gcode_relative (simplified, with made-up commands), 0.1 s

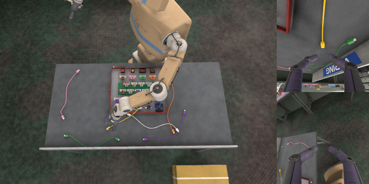R 464 -350 282, 59 2 -80, -53 -74 -41, 27, tips 0 -22 146, 0 22 147. L 618 386 64, 51 0 -86, -2 100 0, 27, tips 0 22 146, 0 -22 146. Base. Camera 573 709 1437, -18 -29 -94, -85 53 0

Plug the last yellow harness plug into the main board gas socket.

T2 G91 G1 X0.7 Y0.0 Z-5.3 A0.0 B0.0 C-0.5 S26.8
